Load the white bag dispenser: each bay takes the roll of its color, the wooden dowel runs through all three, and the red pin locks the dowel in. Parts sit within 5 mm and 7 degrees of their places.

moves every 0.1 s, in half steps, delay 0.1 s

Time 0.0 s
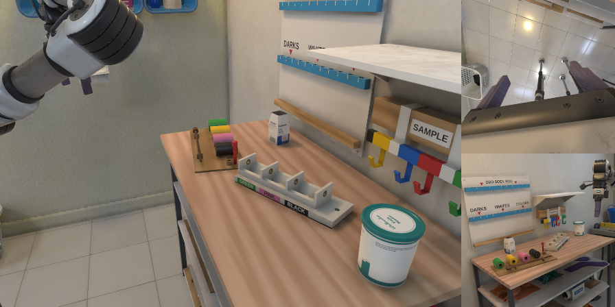C524 R398544462499600510575507434110e451504386

hold
R509502503503502497500
R523506508506504494500
R543514516510508489500
R562518522514512484500
R576522525518514479500
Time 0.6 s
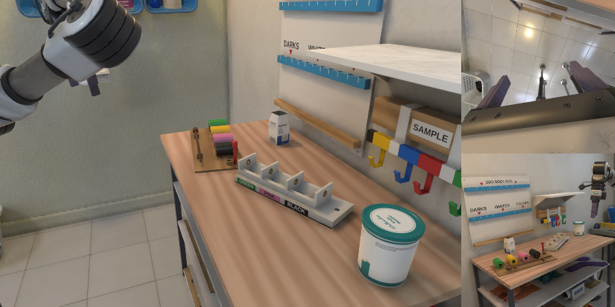C524 R404546465505599515573506432110e451505384

R582524525520514475500
R585524529520514473500
R587522529520516473500e501520479
R587522529520516473500e515542493
R588522527518516473500e516540497
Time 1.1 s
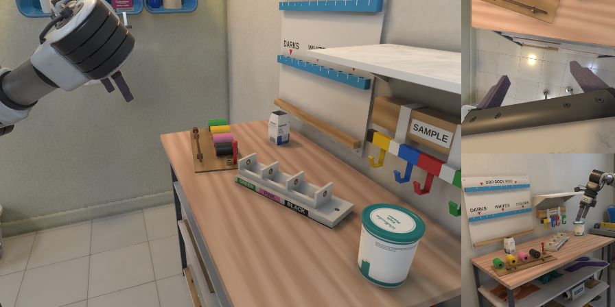C524 R425552471529591528564504423110e450508376

R588522527517516470500e508520496
R586522527517516470500
R582520525516514472500
R577518523514514473500
R562514518510512478500
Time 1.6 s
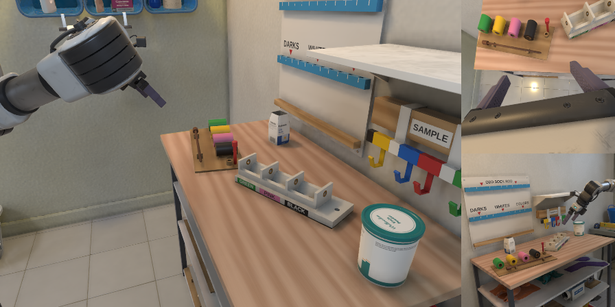C524 R447558478553577535554501416110e452513376

R542510513508508484500
R523504508505504491500
R509502503
R502500501501500498500
hold
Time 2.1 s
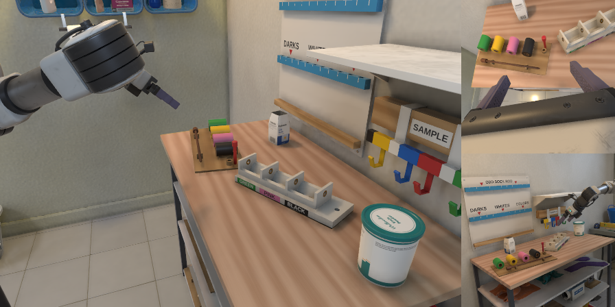C524 R455559480562570535549500413110e453514377

hold
B504500500
B516498500
B532496500
B547495500
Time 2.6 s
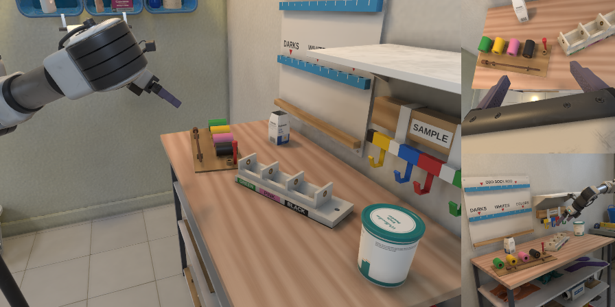C524 R457559482563569536549500413110e454514378

B557494500
B561494499
B559493499
B553494500
B542495500
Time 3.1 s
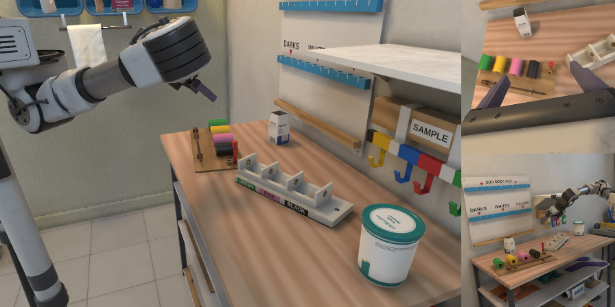C524 R482559498563570535549500413110e477514393

B527497500
hold
hold
hold
hold
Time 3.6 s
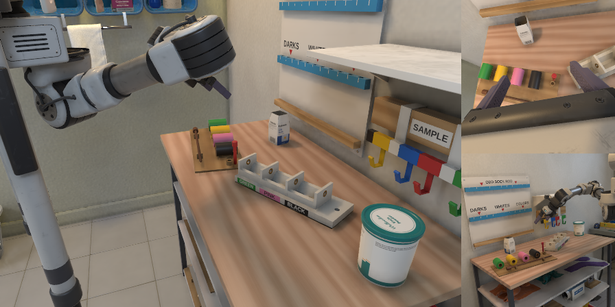C524 R490559503563569535549500413110e488514400

hold
hold
hold
R495512507500506500495
R491528514499512502485
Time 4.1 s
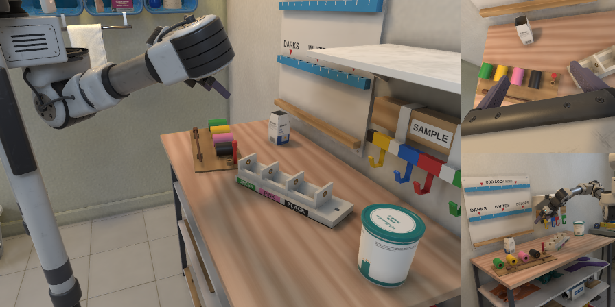C524 R490559503563569535549500413110e488514400

R485546524499520502500
R483558530499526504474
R479570535499530504500
R478576537499530504466
R481576534499528502500
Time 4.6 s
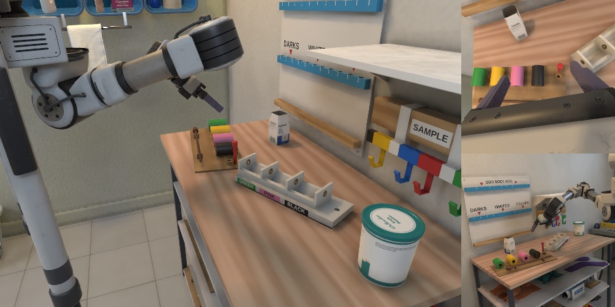C524 R486573510566572521530500405110e492515419

R487568529499524502464
R493552519499516502500
R498536512499508502500
R501518504
hold
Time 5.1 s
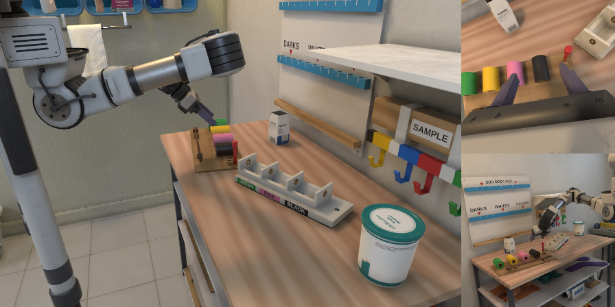C524 R484587516568573510515500401074e495523439

R500500500500500500500
R500500500
R502504501
R508518501
R516534504
R522552504
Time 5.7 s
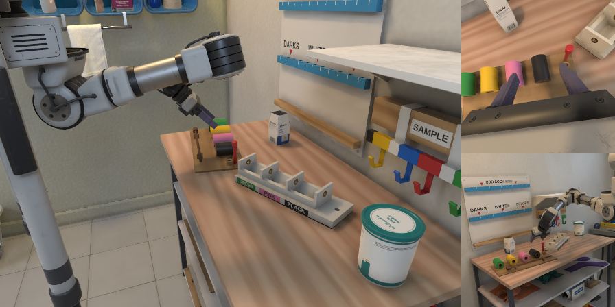C524 R485590516568573510515500401074e495524439

R526564505
R528570506
R528566506500500500496e506530502
R526560503e504526501
R523552502500500500493e501524503
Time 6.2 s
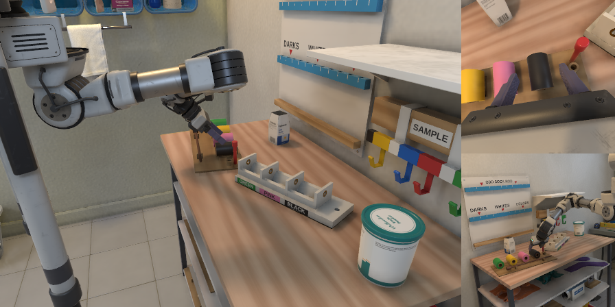C524 R492606517568573510515500401074e496532440

R518544502e501524503
R516534504e501520503
Re503506499
R502508501
hold
